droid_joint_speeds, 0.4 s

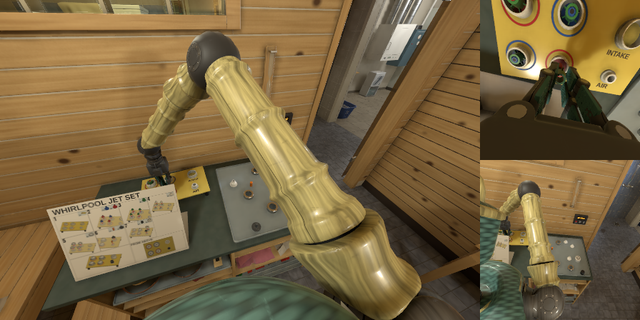R joints 122 -8 30 84 -30 -45 51, 785 117 138, 0 0 -100, -10 -100 0, 17. Torso joints 715. Base. Head -22 40. Camera 130 -32 753, 71 -28 -64, -37 -93 0

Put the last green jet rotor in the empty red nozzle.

[-0.03, -0.01, -0.01, -0.03, 0.00, 0.00, 0.00, 1.00, 0.000, 0.000, 0.000, 0.000, 0.00, 0.00]
